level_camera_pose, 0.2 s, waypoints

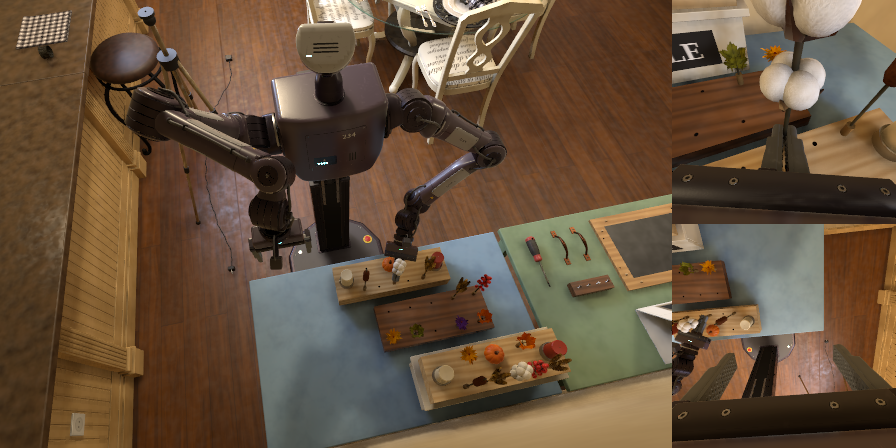R -152 909 391, 0 100 0, -98 0 -19, 110. L 176 1359 484, -18 57 -80, -98 0 22, 3. Base. Camera 1486, -2 89 46, 100 3 0
R462727348500600500402500481110 L544840371482557420402500522003 B500500500

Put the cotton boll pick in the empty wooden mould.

L544842371482557420402500522000
